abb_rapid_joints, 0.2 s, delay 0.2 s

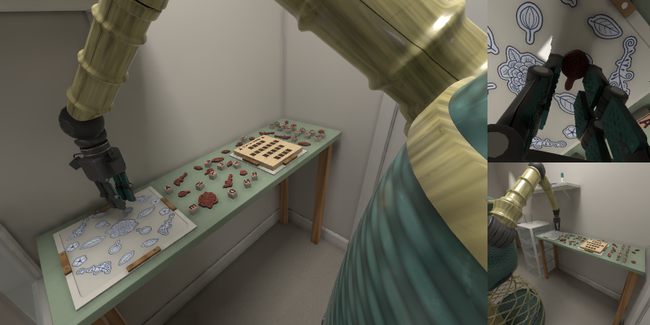R joints 135 -13 20 86 -7 -50 3, 776 86 71, -4 -1 -100, 43 -90 0, 24. Torso joints 503. Base. Camera 158 164 453, 64 -58 -51, -70 -71 -8
MoveAbsJ [134.8,-13.5,20.3,86.3,-6.7,-50.0,2.6], vmax, fine, tool0;
g_MoveTo 24.2;
Set_torso [502.8];
Set_base [0.0,0.0,0.0];

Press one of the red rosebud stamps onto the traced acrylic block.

MoveAbsJ [131.2,-13.6,26.5,81.2,-14.0,-53.2,2.5], vmax, fine, tool0;
g_MoveTo 0.1;
